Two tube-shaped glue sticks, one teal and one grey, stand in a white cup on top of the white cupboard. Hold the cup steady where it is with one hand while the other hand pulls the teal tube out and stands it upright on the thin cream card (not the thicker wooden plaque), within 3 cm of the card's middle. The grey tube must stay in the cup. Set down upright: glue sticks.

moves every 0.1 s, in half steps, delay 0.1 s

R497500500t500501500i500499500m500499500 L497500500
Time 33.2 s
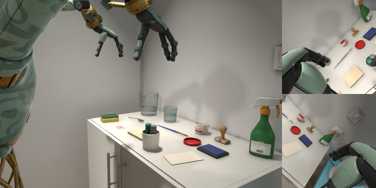C510 R506502387500600500586500551081t513490603i518589604m503590605e471474323 L469500467500600500414500449081t513510603i518411604m503411605e393460466

R496504508501500502500t500509501i500491501m500491500 L498506501496498495500
R498512523505498503500t500511501i500487501m500488500 L504516502491496492500
R499524545511496507500t500514501i500487501m500488500 L512532505483492483500
R501536570516496510500t500512500i500488500m500488500 L520550509474488475500
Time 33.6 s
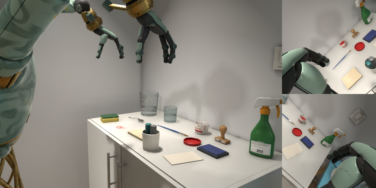C510 R506504391498600503585500552068t513499604i518578605m503580605e472474325 L470502467505600495415502447081t513510603i518411604m503411605e393460467

R502548590519494513500t500511500i500490500m500488500 L526566512469486472500
R504556601519494513500t501515499i500491499m500494499 L530574511469484469500
R503558604520496512500t500503500i500498500m500497500 L532576510467484467500
R502558605522496513500t500511498i500492499m500495499e536528577 L532578507467486467500
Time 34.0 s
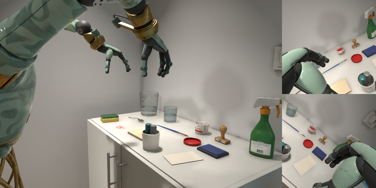C510 R507515412488598516583502555041t513514604i518566605m503569605e477474335 L478517469528593475423506437081t513510603i518411604m503411605e392467474

R502558605522494513500t499497500i500501500m500498500 L531578503467486470500
R503558604522494513500t500497500 L533580502467486470500
R503558604520494512500 L534580503467486467500
R503558607522494511500 L535578507467484467500
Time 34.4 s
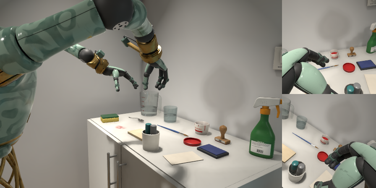C510 R508527435476593529581502559040t513513604i518566605m503566605e484481352 L487534469551575457431506428081t513510603i518411604m503411605e397481482

R502554600523496512500 L530572508467484467500
R502548587522496513500 L528564505469484469500
R501538564519496510500 L521550503474486475500
R499526540514498507500 L513536500482490481500
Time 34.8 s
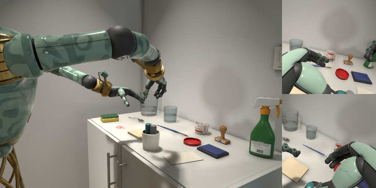C510 R509539458466585541578502563042t513512604i518567605m503566605e484494371 L494549471571549449440501420081t513510603i518411604m503411605e398509487

R498514517 L506520498491494489500
R497504503503500500500
hold
hold
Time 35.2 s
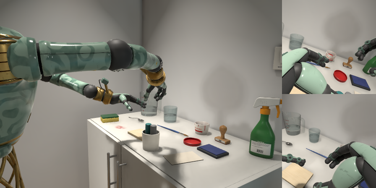C510 R510541462464582544578501563042t513512604i518567605m503566605e483501377 L496552471575541448443500418081t513510603i518411604m503411605e398520485

R495500494
hold
hold
L498498494
hold
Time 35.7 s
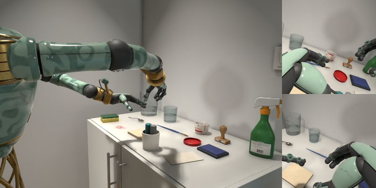C510 R510541462464582544578500563042t513512604i518567605m503566605e483501378 L496552471575541448444500417081t513510603i518411604m503411605e398520485

hold
L497500497
R495504494 L497504497
R495518494e498530507 L497518497e505524496
R495534494e498546507 L499534496e505540496
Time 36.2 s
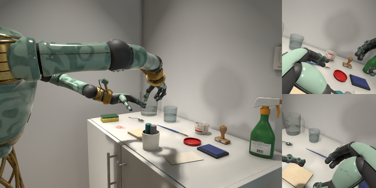C510 R509542462464582544578500563042t513512604i518567605m503566605e483501378 L496553471575541449444500417081t513510603i518411604m503411605e398520485

R496546495e496550508 L499546496e507548496
R496546495e496550508 L499548498e507548496
R495540494e497548505 L499542498e506544498
R495538494e497546505 L497538497e506542498
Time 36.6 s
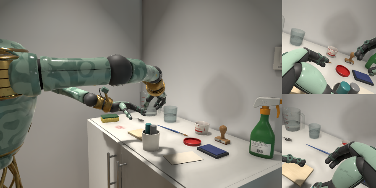C510 R510551462464582544578500563042t513512604i518567605m503566605e483511378 L496562471575541448443500418081t513510603i518411604m503411605e398529485

R495534494e496544508 L497534497e506538498
R495530494e496540508 L497530497e507534499
R495518494e497532505 L497518497e507524502
Re495516504
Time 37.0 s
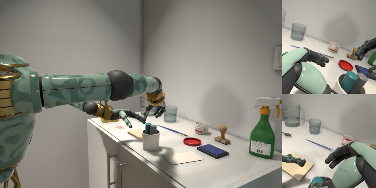C510 R509559462464582544578500563042t513512604i518567605m503566605e483519378 L496570471575541448443500418081t513510603i518411604m503411605e398538485

L499498496
hold
hold
hold
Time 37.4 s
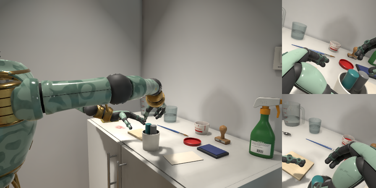C510 R509560462464582544578500563042t513512604i518567605m503566605e483520378 L496571471575541449444500417081t513510603i518411604m503411605e398539485

R495506494 L503508495
R493512495 L509516490
R492520496 L519526482
R489528496 L526534478
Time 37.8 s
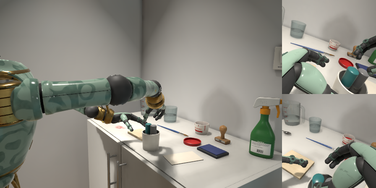C510 R509562462464582544578500563042t513512604i518567605m503566605e483521378 L497573470575541448444500417081t513510603i518411604m503411605e399540484

R489532496 L531536474
R490530498502500499500 L534532472500498500500
R492526499 L531524474
R492520499t500504500i500496500m500496500 L525514480t500496501i500504501m500504500
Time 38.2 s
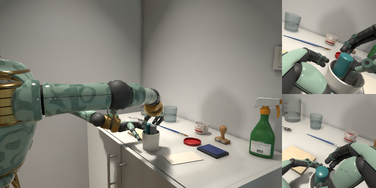C510 R508568463464582545578500563042t513512604i518567605m503566605e482524378 L504580465575541449444500417081t513510603i518411604m503411605e406547479

R492512496t500512500i500488500m500489500 L517508486t500488501i500512501m500512500
R493506495t500512500i500488500m500489500 L509506490t500489501i500513501m500512500
Rt500511500i500490500m500490500 Lt500495500i500506500m500502500
Rt500503500i500498500m500499500 Lt500496500i500500501m500498500
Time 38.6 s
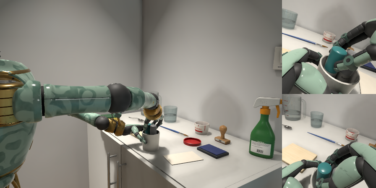C510 R508571464464582545578500563022t513522604i518556605m503556605e482526379 L509583462576541449444500417066t513501605i518422606m504421605e411549476

Rt501508498i500495498m500500499 Lt500490501i500504501m500499500
Rt501514495i499491496m500498498 Lt500484501i499509501m500504500
Lt500486501
Rt501514496i499488497m500495499 Lt500485500i500513500m500506500
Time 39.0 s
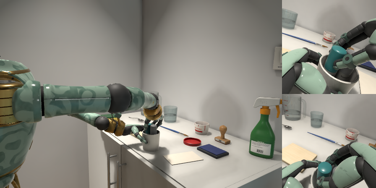C510 R508572464464582545578500563019t513524604i518556605m503555604e482526379 L509583462576541449444500417064t513497605i518421606m504420605e411549475

Lm500505500
Li500512500
R495494494i500489497
R495488494
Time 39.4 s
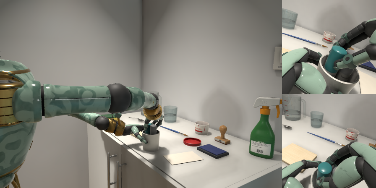C510 R508571464464582545578500563018t512524604i517555605m503554604e482526379 L509583462576541449444500417063t513498605i518423606m503422605e411549475

R495474494
R495460494
R495446494
R495436494
